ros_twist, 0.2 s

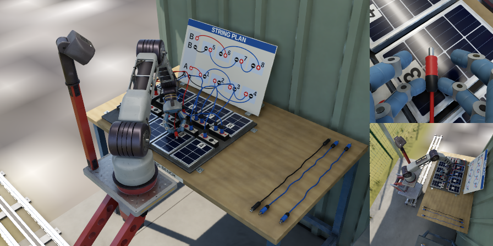R 651 241 57, -40 -55 -73, -81 59 0, 43, tips 18 -29 147, 18 30 147, -18 14 145, -18 -14 145. Camera -415 -1007 1267, 55 60 -58, 71 -70 -6

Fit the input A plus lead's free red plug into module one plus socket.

twist: {linear: {x: 0.004, y: 0.010, z: 0.059}, angular: {x: 0.08, y: -0.03, z: -0.04}}
gripper: {position: 0.043}
thumb: {thumb_x: 0.000, thumb_y: 0.000, thumb_z: 0.000}
index: {index_x: 0.000, index_y: 0.000, index_z: 0.000}
middle: {middle_x: 0.000, middle_y: 0.000, middle_z: 0.000}
ring: {ring_x: 0.000, ring_y: 0.000, ring_z: 0.000}
